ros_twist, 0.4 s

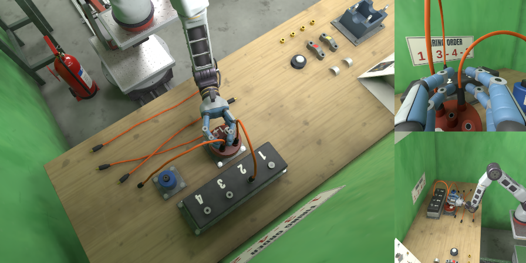R 973 -52 144, 93 -38 4, -37 -93 -4, 19, tips 19 -18 147, 18 18 147, -18 18 147, -18 -18 147. Base. Camera 1145 -248 926, -29 18 -94, 56 83 -2

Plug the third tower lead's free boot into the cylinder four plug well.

twist: {linear: {x: -0.027, y: 0.009, z: 0.012}, angular: {x: 0.10, y: 0.18, z: -0.01}}
gripper: {position: 0.017}
thumb: {thumb_x: 0.000, thumb_y: 0.004, thumb_z: -0.001}
index: {index_x: 0.000, index_y: -0.003, index_z: 0.000}
middle: {middle_x: 0.000, middle_y: -0.007, middle_z: 0.001}
ring: {ring_x: 0.000, ring_y: 0.005, ring_z: -0.001}
cmd_vel: {linear: {x: 0.000, y: 0.000}, angular: {z: 0.000}}
